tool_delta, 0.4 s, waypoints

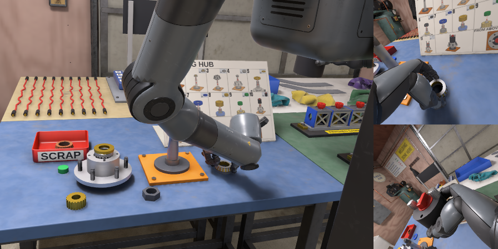R 378 160 1031, -95 26 -15, -16 0 99, 77, tips 9 1 123, 28 93 125, 6 95 125, -17 96 121. L 149 484 946, 25 92 31, 76 1 -65, 51, tips 17 -11 123, 26 -77 125, 6 -79 124, -13 -40 67. Base. Camera 505, 3 36 93, 100 -8 0

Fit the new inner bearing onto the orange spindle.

R502499499500500500485t508543496i499477499m499486500r501493501 L499501500500500500495t500495500i499506499m500504500r500500499 B500500500
